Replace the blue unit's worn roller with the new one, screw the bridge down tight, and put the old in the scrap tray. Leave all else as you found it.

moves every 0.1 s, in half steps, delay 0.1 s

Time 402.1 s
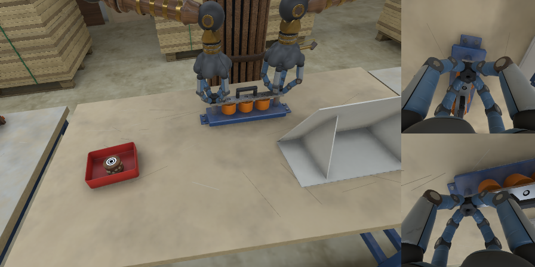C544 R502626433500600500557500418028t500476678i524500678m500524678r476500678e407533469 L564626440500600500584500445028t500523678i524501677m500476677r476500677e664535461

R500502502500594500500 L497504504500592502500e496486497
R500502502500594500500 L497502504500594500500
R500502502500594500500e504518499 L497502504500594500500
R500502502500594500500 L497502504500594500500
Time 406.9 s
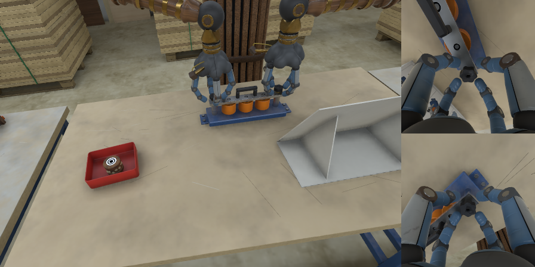C544 R502626432500600500475500597049t500465679i535500679m500534678r465500679e408525468 L564625440500600500444500583050t500535679i534500679m500465679r466500678e665549463

R502498502500408500500t500511500i489500500m500490501r511500500 L500500502500408500500t500490500i489500500m500511500r510500500
R500498502500414500500t500503499i498500499m500498500r502500499e505494497 L500498502500416500500t500497499i495500498m500505498r504500499
R500498502500436500500t500508496i487500494m500488494r513500494 L502498502500438500500t500489495i483500492m500517492r517500493
R500498502500464500500t500503500i496500500m500496500r504500500 L502500502500464500500t500496500i496500500m500501500r503500500
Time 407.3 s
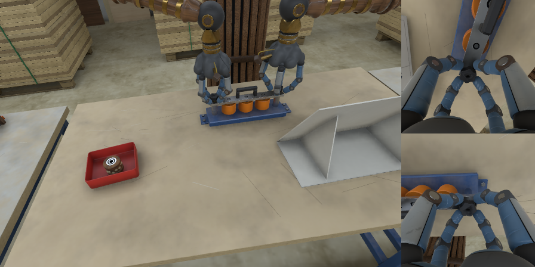C544 R502625432500600500420500560037t500472679i528500679m500529679r472500679e409524467 L564625440500600500405500531036t500528678i526500678m500473678r473500678e665555464

R499500504500498500500t500505498i492500497m500492497r508500497 L500500502498498500500t500499502i504499502m500496502r496500502
R500498502500530500500t500512494i482499491m500481491r519501490 L500498502498530500500t500497498i491498496m499508496r508501496e497484493
R500502502500562500500t500521487i471500481m499470481r530501480e505506497 L500502502500562500500t500487491i477499486m499524486r523501486
R500500502500584500500t500519489i472501483m498472483r528500482 L500500502500584500500t500482488i470500481m500530482r530500482
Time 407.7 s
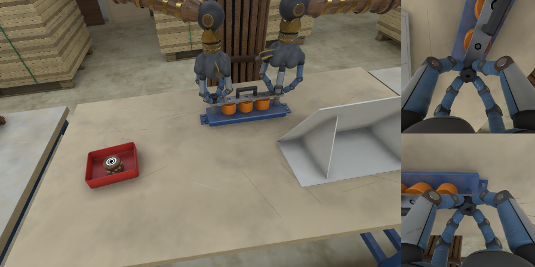C544 R502625432500600500424500565029t500476677i524499677m501524677r475500677e409524467 L564626440500600500407500538031t500525678i525500677m500474677r474500677e665555464

R500498502500592500500e498510500 L499498504500592500500t500481488i470501480m501530481r530499481
R500498502500594500500i473501483m497472483r528499483 L499496504500592500500i470501480r531498481
R500498502498592500500t500519489e502508498 L499496504500592500500e497476493
R500498502498592500500 L500496502500594500500
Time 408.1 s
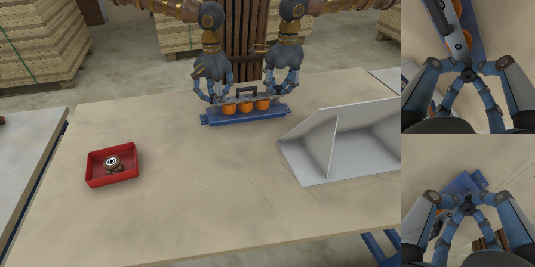C544 R502626432500600500486500599028t500476677i524499677m502524677r476500677e408526468 L564626440500600500454500589028t500524676i523500676m500476676r475501676e665550463

R500498502500592500500e502510498 L502496502500594500500i470502480e501476496
R500498502500592500500 L502496502500592500500
R500498502500592500500e502510498 L500496502500592500500e499478496
R500498502500594500500 L500496502500592500500
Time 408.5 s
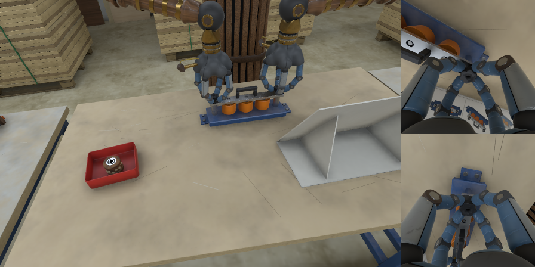C544 R502626433500600500554500584028t500476677i524499677m502524677r476500677e408527468 L564626440500600500525500597028t500524676i523501676m500476676r476501676e665545462

R500498502500594500500i473502483m496472482e502512498 L500496502500592500500e497480495
R500498502500592500500 L500496502500592500500
R500498502500592500500e505512497 L500496502500592500500t500481488i469501479m500529482r530497481e495480495
R500498502500592500500 L500496502500592500500
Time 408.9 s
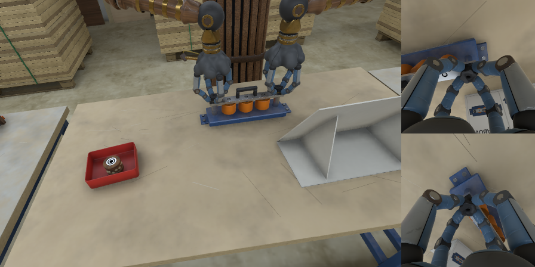C544 R502626433500600500596500526028t500476677i524500677m502524677r476500677e407530468 L564626440500600500583500556028t500524676i523501676m500476676r475501676e665540462

R500498502500592500500e502514498 L500496502500592500500
R500498502500592500500i472502483m495472483r528498482 L500496502500592500500
R500498502500592500500e500514498 L500496502500592500500e491482494
R500498502500592500500 L500496502500592500500
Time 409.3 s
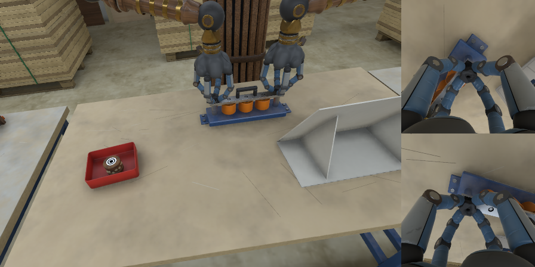C544 R502626433500600500590500456028t500476677i524500677m501524677r476500677e407532468 L564626440500600500599500488028t500524676i523502676m501476676r476499676e665537461

R500498502500592500500e502512498 L500496502500592500500r529499482
R500498502500592500500 L500496502500592500500
R500498502500592500500e500516500 L500496502498592500500e491480494
R500498502498592500500 L500496502498592500500
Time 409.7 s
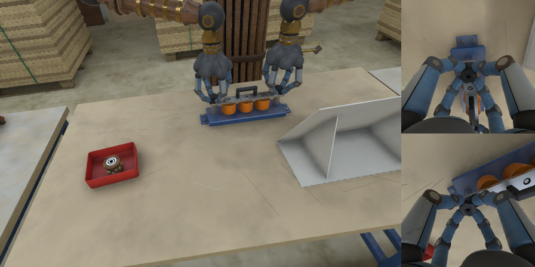C544 R502626433500600500538500408028t500476677i524500677m501524677r476499677e407535469 L564626440500600500566501425028t500524676i524502676m501476676r476499676e664533461

R500498502498592500500e498514502 L500496502500594500500
R500498502500592500500 L500496502500592500500i468499479m498528483r529500482
R500498502500592500500e502516500 L500496502498592500500e490486496
R500498502500592500500 L500496502498592500500
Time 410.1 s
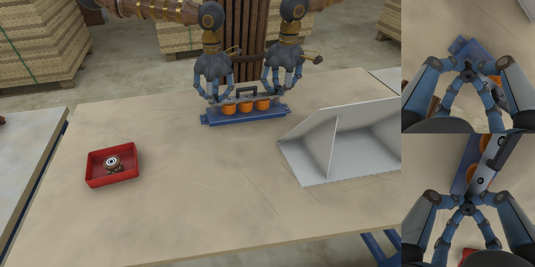C544 R502626432500600500468500405028t500476677i523500677m501524677r476499677e406538469 L564626440500600500500500400028t500524676i523501676m501476676r476500676e663530460

R500498502500592500500e498518502 L497496504500592500500
R500498502500592500500 L498496502500592500500
R500498502500592500500e500518502 L499496504500592500500e494488497
R499498504498588500500t500513493i482501490m497481490r520499489 L499496504500588502500t500487493i478500487m499519490r520500490
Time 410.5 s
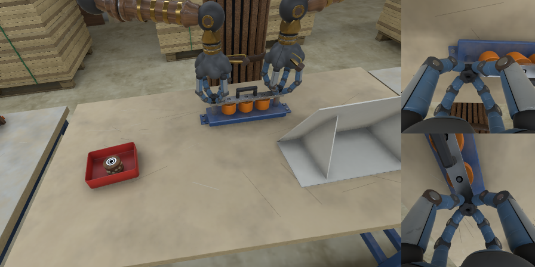C544 R502626432500600500413500450028t500476677i523500677m500524677r476499677e406542470 L564626440500600500434500425028t500524676i523501676m501476676r476500676e662527460

R499498504498572500500t500503499i496500498m499495498r505500498e502512500 L499496504500572502500t500497499i494500498m500505498r505500498
R499498504500552500500t500499500i501500500m500501500r499500500 L499496504500552500500t500501500i501500500m500499500r499500500
R500498502500526500500t500499500i501500500m500501500r499500500 L499498504500526500500t500501500i501500500m500499500
R500500502t500498499i501500499m500501499r499500499 L500498502t500501499i501500499m500499499r498500499
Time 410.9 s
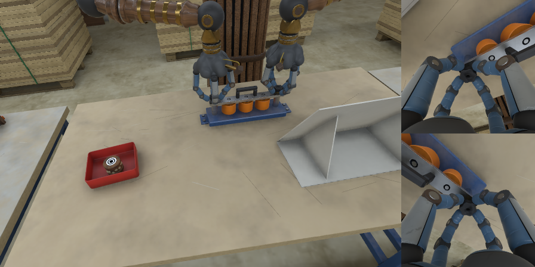C544 R502626432500600500400500497032t500474678i526500677m501526678r474499678e406545471 L564626440500600500406500465032t500526677i526501677m501474677r474500677e662525460

Rt500498499i502500499m499502499r498500499 L500498502t500502499i501501499m500498499
Rt500494500i506501500m499507500r494500500 Lt500503499i502501499m500497499r497500499
R502498502500500500500t500493501i508501501m499507501r493500501 Lt500502500i502501499r498500500
R502498502500494500500i506500502m500506502 L500498502498494500500
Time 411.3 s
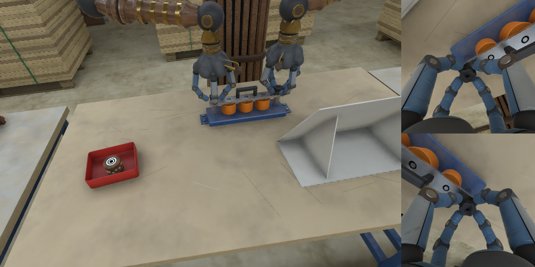C544 R502626432500600500400500498040t500470677i529500677m500530677r470499677e406545471 L564626440500600500406500466037t500529676i528501676m501472676r472500676e662525460

R500498502500472500500r497500501 L502498502498472500500t500502501i504499501m500497501r497500501e500498500
R500498502500448500500t500499501i502500501m500502501 L502498502500448500500t500504502i505499502m499496502r495500502
R502498502500428500500e505484495 L500498502500428500500t500504502m499496502
R502498502500414500500 L500498502500414500500t500504502i503499502m499497502r496500502
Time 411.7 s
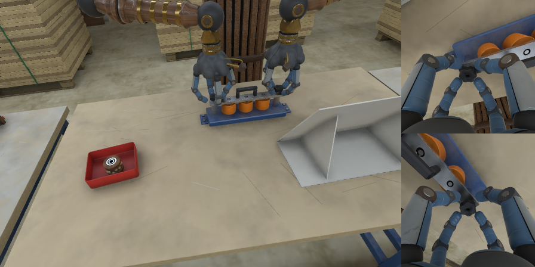C544 R502626433500600500405500469049t500465679i534500679m500534679r466499678e406545470 L564626440500600500420500440044t500532677i532501677m500468677r468500677e662525460

R500498502500408500500e505482495 L502500502500408500500m500498501e502514500
R500500502500408500500 L502500502500408500500
R502498502500408500500e505484495 L500498502500408500500i501500500e500512500
R502498502500408500500 L499500504500408500500
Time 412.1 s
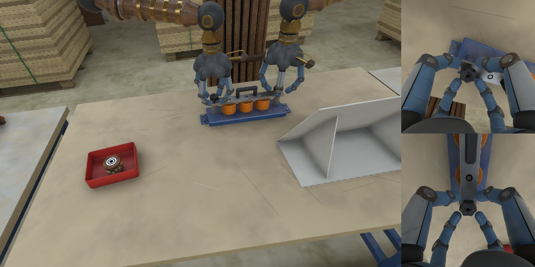C544 R502626432500600500448500415049t500465679i535500679m500534679r466499678e406540470 L564626440500600500479500402049t500534679i534500679m500466679r466500679e663528460

R500498502500408500500e505482495 L499500504500408500500
R500498502500408500500 L500498502500408500500
R500498502500408500500 L502498500500408500500e498514500
R500498502500408500500 L500500502500408500500
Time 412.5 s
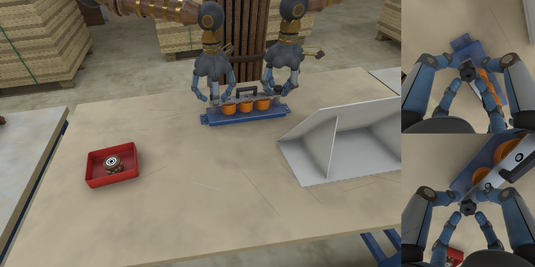C544 R502626432500600500518500402049t500465679i535500679m500534679r466499678e407536469 L564626440500600500549500413049t500534679i535500679m500466679r466500679e664531460

R502498502500408500500e505486495 L500498502500408500500e498514500
R502498502500408500500 L500498502500408500500
R500498502500408500500e505488495 L502498502500408500500e500514500
R500500502500408500500 L502500502500408500500
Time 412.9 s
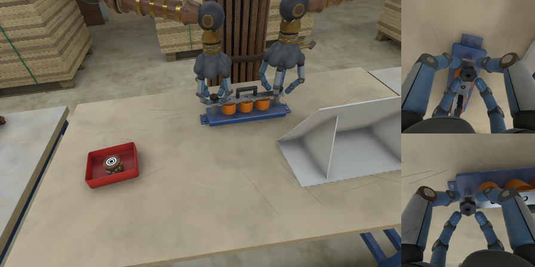C544 R502626432500600500579500438049t500465679i535500679m500534679r466499678e407533469 L564626440500600500594500467049t500534679i535500679m500466679r466500679e664534461

R500498502500408500500e507490495 L500500502500408500500
R500498502500408500500 L500500502500408500500
R500498502498410500500e507490495 L502498502500408500500e498514500
R502498502498410500500 L499498504500408500500
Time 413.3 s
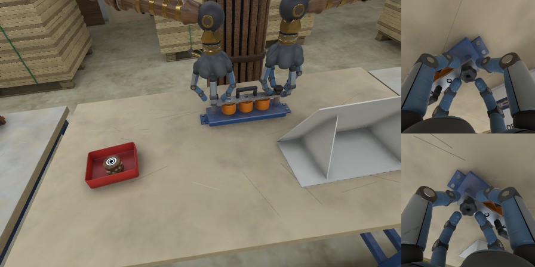C544 R502626432500600500600500506049t500465679i535500679m500534679r466499678e407531468 L564626440500600500593500538049t500534679i535500679m500466679r466500679e665538461

R502498502500408500500 L500498502500408500500
R499498504500408500500e505492497 L500500502500408500500e502524502
R500498502500408500500 L500500502500410500500
R500498502500408500500e507492495 L500498502500410500500e502520502
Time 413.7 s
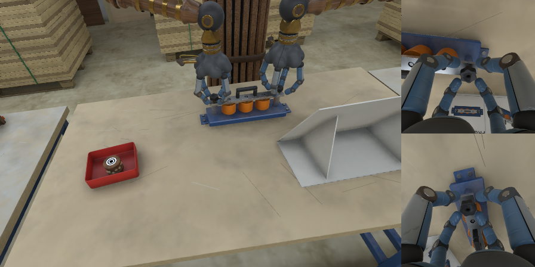C544 R502626432500600500571500570049t500465679i535500679m500534679r466499678e408528468 L564626440500600500545500590049t500534679i535500679m500466679r466500679e665542462

R500500502500408500500 L500498502500408500500
R500498502498408500500e505492497 L502498502500408500500e500520502
R500498502498408500500 L502500502500408500500
R502498502500408500500e505494497 L500498502500408500500e501524504
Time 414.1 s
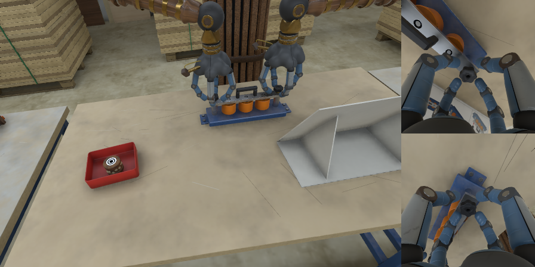C544 R502626432500600500507500600049t500465679i535500679m500534679r466499678e408526468 L564626440500600500475500597049t500534679i535500679m500466679r466500679e666547463

R501498504500408500500t500501500 L499498504500408500500r501500500
R500498502500408500500t500506500i494500500m500494500r505501501e505494497 L500500502500408500500t500494500i494500500m500506500r506500500e499524504
R500500502500408500500t500511500i489500500m500489500r510501501 L500500502498408500500t500489500i488500500m500511500r511500500
R500498502500418500500t500505498i493500498m500493498r507500498 L502498502498418500500t500495498i492500497m500507497r507500497
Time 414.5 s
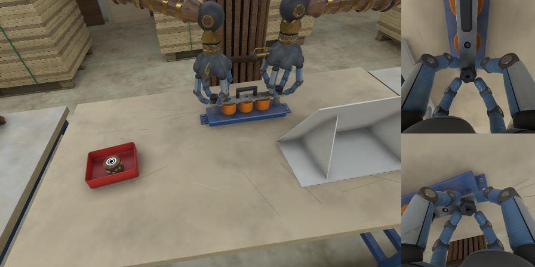C544 R502626432500600500439500579043t500469679i532500679m500532679r468500679e409524467 L564626440500600500417500556043t500531679i532500679m500468679r468500679e666552464

R500498502500442500500t500501500i499500500m500499500r502500500e505496497 L500498502500442500500t500499500i499500500m500501500r501500500e498516502
R502498502498472500500t500503500i497500500m500497500r504500500 L499500504500472500500t500497500i497500500m500503500r499500500
R500498502498504500500t500507497i490500496m500490496r510500496 L499498504500504500500t500492497i490500496m500510496r511500496
R500498502500536500500t500516491i476500487m500476487r524500486 L500498502500536500500t500484491i476500487m500524487r525500487
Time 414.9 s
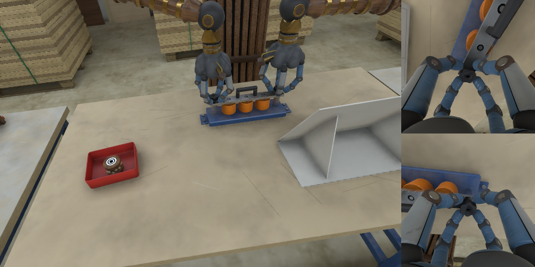C544 R502626432500600500415500553032t500474679i526500679m500526679r474500679e409523467 L564626440500600500403500523033t500526679i526500679m500473679r472500678e666556465

R500498502500568500500t500517490i475500485m499474485r526500484e502508498 L500498502500566500500t500479487i469500480m500531480r531500481e497480493
R500498502500586500500m499475485 L500498502500586500500t500482489i472501483m501528483r528499483
R500496502500592500500t500517491i475501486m498474485r526499485e500508498 L500496502500592500500t500483490i474501484r527499484e501474494
R500496502500592500500t500516491i476501486m498475485r525499485 L500496502498592500500m502527484
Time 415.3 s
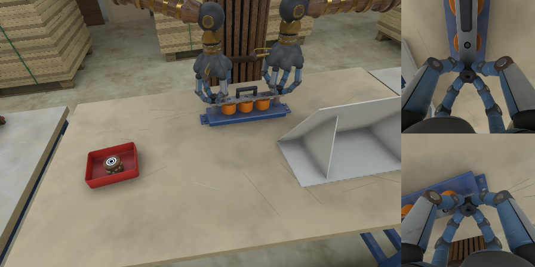C544 R502626432500600500455500589028t500476677i524499677m501524677r476501678e409525467 L564626440500600500428500570028t500523677i523499677m499476677r476501677e666552464

R500496502500592500500e500508498 L500496502498592500500i474502484r527498484e499474494
R500496502500592500500 L500496502500592500500
R500496502500592500500e500510498 L500496502500594500500e501480496
R500496502500594500500 L500496502500594500500
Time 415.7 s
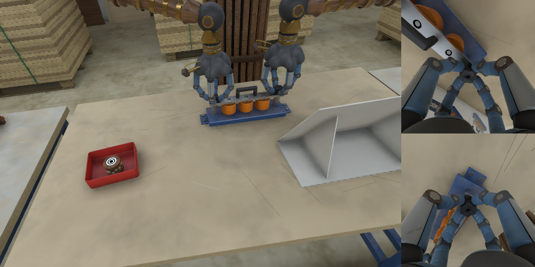C544 R502626432500600500525500597028t500476677i524499677m501524677r476500678e408527468 L564626440500600500492500600028t500523677i523500677m499476677r476501677e665547463

R500496502500594500500e502508498 L500496502500592500500e499480496
R500496502500592500500 L500496502500592500500
R500496502500592500500i477502487m498476486r524498486 L500496502500592500500e499480496
R500496502500592500500 L500496502500592500500m503527484
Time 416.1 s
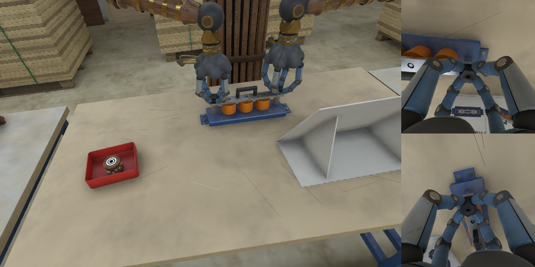C544 R502626432500600500583500556028t500477677i524500677m501524677r476500678e408528468 L564626440500600500561500580028t500523677i523500677m499476677r476501677e665542462

R502496502500592500500e503508496 L500496502500592500500e497482495
R502496502500592500500 L500496502500592500500
R500496502500592500500 L500496502500592500500e495480495
R500496502500592500500 L500496502500592500500
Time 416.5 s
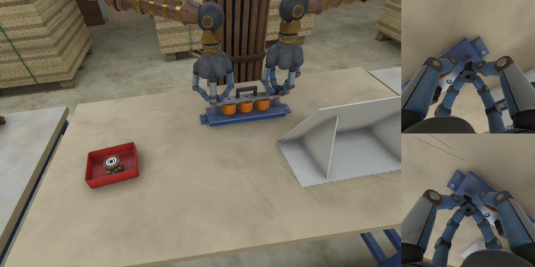C544 R502626432500600500599500487028t500476677i524500677m501524677r476500678e407531468 L564626440500600500598500520028t500524677i524500677m500476677r476501677e665538461

R500496502500592500500e503508496 L500496502500592500500e493484495
R500496502500592500500 L500496502500592500500
R500496502500592500500 L500496502500592500500e497488495
R500496502500592500500 L500496502500592500500e495486495
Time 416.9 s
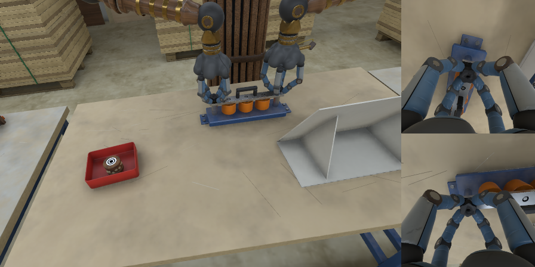C544 R502626433500600500566500425028t500476677i524500677m501524677r476500678e407533469 L564626440500600500587500450028t500524677i524500677m500476677r476501677e664534461

R500496502500592500500 L500496502500592500500
R500496502500592500500e502516498 L500496502500592500500e495486495
R500496502500592500500 L499496504500592500500
R500496502500592500500e505516497 L499496504500594500500i474502484m503526484r527497483e495486495
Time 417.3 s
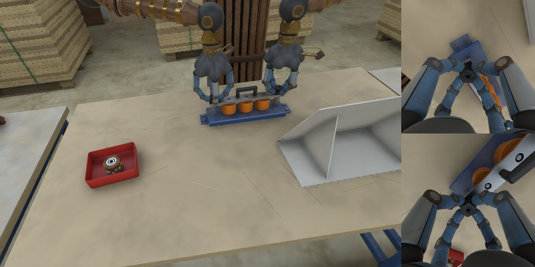C544 R502626433500600500499500400028t500476677i524500677m501524677r476500678e406536469 L564626440500600500532500405028t500524677i524500677m500476677r476501677e663531460

R500496502500594500500 L500496502500594500500
R500496502500594500500e502518500 L500496502500592500500e494486497
R500496502500592500500 L499496504500592500500
R500496502500592502500m497476486e500516500 L500496502500592500500
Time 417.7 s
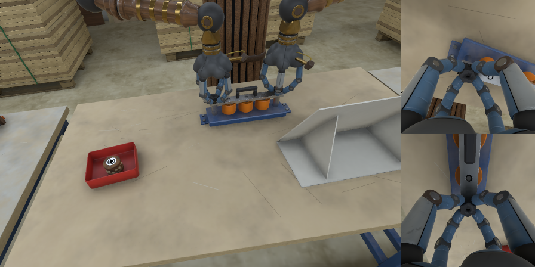C544 R502626432500600500433501426028t500476677i524500677m501524677r476500678e406540470 L564626440500600500461500408028t500523677i524500677m501476677r477500677e662527460

R500496502498592502500 L500496502500592500500
R500496502498584500500t500509496i487501493m498486493r514499493e502516500 L502496502500584500500t500490495i484501492m501516492r515499492e496490497
R500496502500568500500t500501500i499500500m501499500r502500500 L502496502500568500500t500499499i498500499m500502499r502500499
R500496502500546500500t500499500i501500500m501501500r499500500 L500496502500546500500t500501500i501500500m500499500r499500500
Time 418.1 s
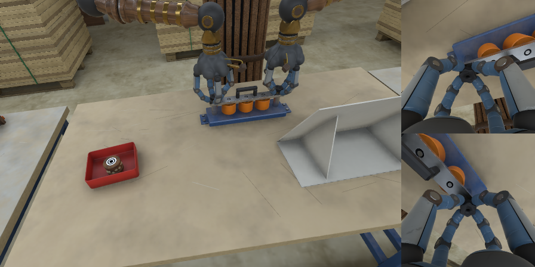C544 R502626432500600500401500483029t500476678i524500677m500524678r476499678e406544470 L564626440500600500412500452029t500524677i524501677m501476678r476500677e662525459

R502498502500520500500t500499500i502500500m500502500 L500498502500520502500t500501500i501500500m500499500r499500500
R500498502500504500500t500499499i502500499m500502499r499500499 Lt500502499i501501499m501499499r499500499
R500498502t500498499i502500499m500502499r498500499 L502498502500500500500t500503499i502501499m501499499r498500499
Rt500493499i507500500m500507500r492500499 Lt500507501i507500500m500494500r493500500
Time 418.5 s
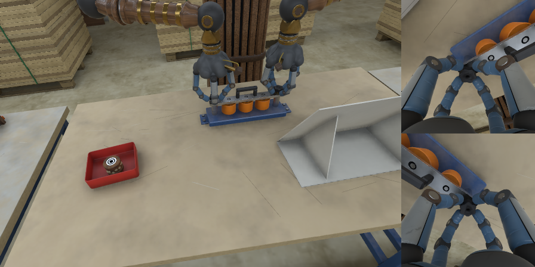C544 R502626432500600500400500498033t500473678i526499677m501526678r473500678e406546471 L564626440500600500406500466033t500526677i527500678m501473678r474500677e662525460

Rt500492501i507501501m499507501r492500500 Lt500507502i507500501m500493501r493500501
Rr494500501 Lr494500502
R501498504500492500500i503500501m499503501 L500498502500492500500t500503501i503500501m499497501
R501498504500470500500i502500501r499500501e503490494 L500498502500470500500r498500501e495502495
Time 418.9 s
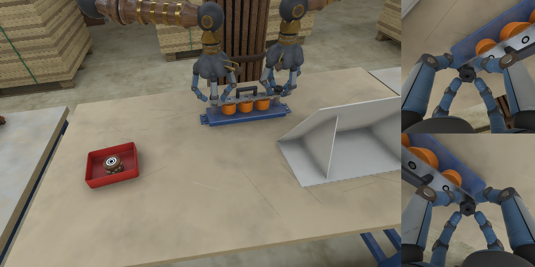C544 R502626432500600500400500497048t500466678i533500678m500533678r466500678e406546471 L564626440500600500406500465047t500533678i533501678m501467678r467500678e662525460

R502498502500446500500 L502498502500446500500
R500498502500426500500 L502498502500426500500m500499500
R500500502500412500500e503482494 L500500502500412500500e500512498
R500498502500408500500 L500500502500408500500
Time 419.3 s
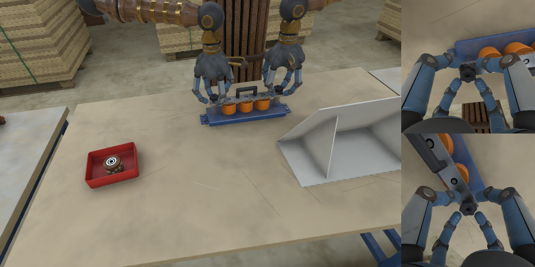C544 R502626433500600500412500452049t500465679i534500679m500534679r465500679e406543470 L564626440500600500432500426049t500534679i534501678m500466679r466500679e662526460

R502498502500408500500e505484495 L500498502500408500500e498512500
R502498502500408500500 L500498502500408500500
R500498502500408500500e505482495 L502498502500408500500
R500498502500408500500 L501498504500408500500
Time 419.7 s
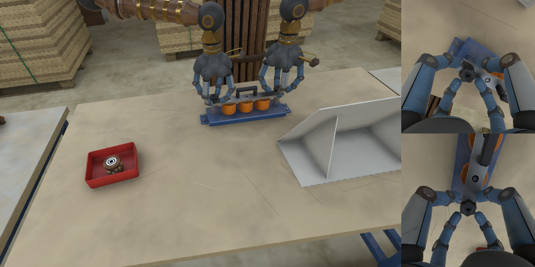C544 R502626433500600500466500406049t500465679i534500679m500534679r465500679e406539469 L564626440500600500498500400049t500534679i534501678m500465679r466500679e663528460

R502498502500408500500 L499498504500408500500e500510500
R502498502500408500500e507488495 L500500502500408498500
R500498502500408500500 L500498502500408498500
R500498502500410500500e503486496 L500498502500408500500
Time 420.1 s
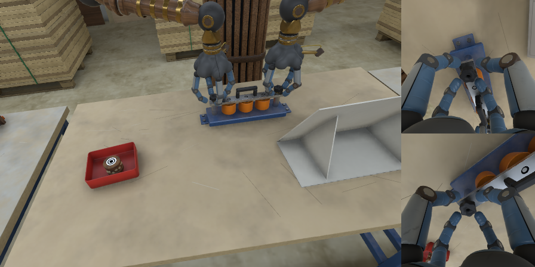C544 R502626432500600500537500407049t500465679i534500679m500534679r465500679e407536469 L564626440500600500565500424049t500534679i534501678m500465679r466500679e663530460

R502502502500410500500 L500502502500408500500
R500496500500408500500e507490495 L500498502500408500500
R500496502500408500500 L502498502500408500500
R499500504500408500500e507488495 L502498502500408500500
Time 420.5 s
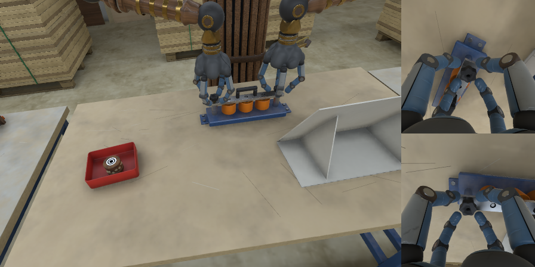C544 R502626432500600500589500454049t500465679i534500679m500534679r465500679e407533468 L564626440500600500599500486049t500534679i534501678m500465679r466500679e664534461

R499500504500408500500 L500500502500408500500
R500498502500408500500e505490495 L500498502500408500500e498518500
R500498502500408500500 L500498502500408500500
R502498502498408500500e505490497 L500498502500410500500
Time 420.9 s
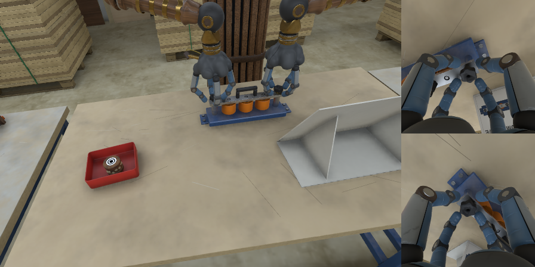C544 R502626433500600500597500525049t500465679i534500679m500534679r465500679e408530468 L564626440500600500583500555049t500534679i534501678m500465679r466500679e665538461

R502498502498408500500 L502500502500410500500e502518502
R500498502500408500500 L502500502500408500500
R500498502500408500500 L499498504500408500500
R500498502500408500500e507494495 L500498502500408500500e498522502
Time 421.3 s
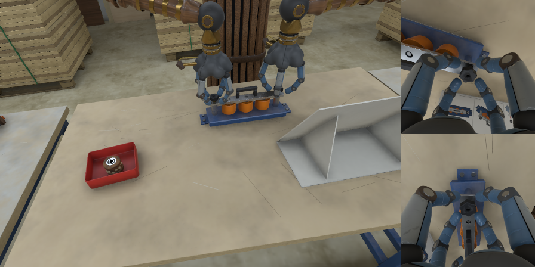C544 R502626433500600500556500583049t500465679i534500679m500534679r465500679e408527468 L564626440500600500526500596049t500534679i534501679m500465679r466500679e665543462

R500498502500408500500 L500500502500408500500
R500498502498408500500e505492497 L500500502500408500500e498522502
R502498502498410500500 L500498502500408500500
R502498502500410500500i499500500m500499500r501500500e507494495 L500498502500408500500t500499500i500499500m500501500r501500500e496522501
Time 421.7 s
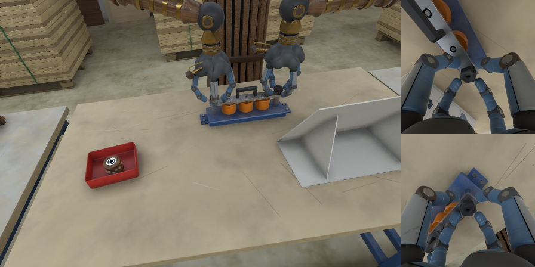C544 R502626432500600500488500599049t500465679i534500679m500534679r465500679e409526468 L564626440500600500456500590049t500534679i534501679m500465679r466500679e666548463

R500500502500408500500t500506500i494500500m500494500r507500500 L502500502500408500500t500493500i494499500m500506500r506500500
R500498502500408500500t500511500i489500500m500489500r511500500e505496497 L502498502498408500500t500489500i489500500m500511500r511500500
R500498502500420500500t500505498i492500497m500492497r508500497 L499498504500420500500t500494498i492500497m500508497r508500497
R500498502500444500500t500501500i499500500m500499500r501500500 L500498502500444500500t500499500i499500500m500501500r501500500
